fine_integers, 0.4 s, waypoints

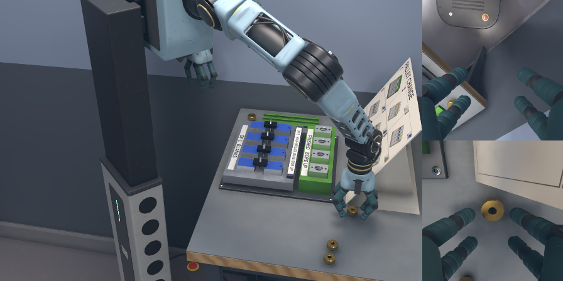R 309 -483 -9, 0 -1 -100, 71 -70 1, 36, tips 19 -26 131, 19 26 131, -19 26 131, -19 -26 131. L 242 181 104, 0 0 -100, -8 100 0, 52, tips 19 34 131, 19 -34 131, -19 -34 131, -19 34 131. Base. Camera -548 -1219 922, 42 72 -55, 85 -52 -3
30918,-48273,-886,28943,12053,-1,3594,1875,-2607,13091,1857,2607,13122,-1857,2608,13080,-1857,-2609,13086,24222,18087,10438,1180,-31379,-25,5164,1869,3388,13136,1857,-3396,13100,-1857,-3378,13114,-1857,3371,13100,0,0,0

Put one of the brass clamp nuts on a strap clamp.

30895,-48278,-2132,28911,12048,-14,3587,1882,-2686,13087,1857,2654,13115,-1857,2610,13074,-1857,-2617,13081,24242,18083,10419,1179,-31377,-21,5151,1868,3383,13140,1857,-3378,13102,-1857,-3413,13117,-1857,3402,13103,-4,1,6
